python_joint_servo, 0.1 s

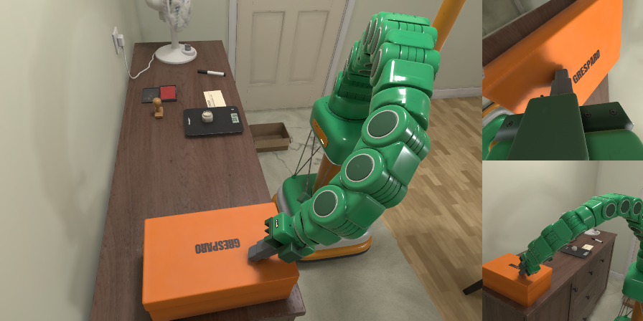R joints -63 18 0 15 -44 21 7, 566 608 133, 63 -15 -76, 74 -19 65, 0. Camera 680 931 734, -15 -70 -69, -98 17 4
arm.servo_j([-1.107, 0.306, -0.005, 0.265, -0.768, 0.375, 0.128])
arm.gripper.move(0.000)

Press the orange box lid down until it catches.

arm.servo_j([-1.105, 0.306, -0.007, 0.265, -0.769, 0.374, 0.132])
